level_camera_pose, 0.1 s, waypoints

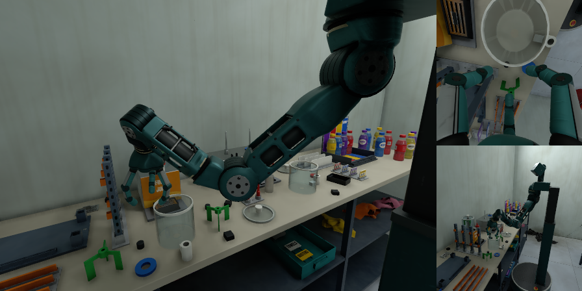R -213 282 539, -9 100 3, 14 4 -99, 68, tips 0 -42 153, 37 21 152, -37 21 153. Base. Camera 452, -1 24 97, 100 4 0
R447571385491600503514504401068t500500500i500500500m500500500 B500500500

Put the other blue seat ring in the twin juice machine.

R444583366491600502512503401067
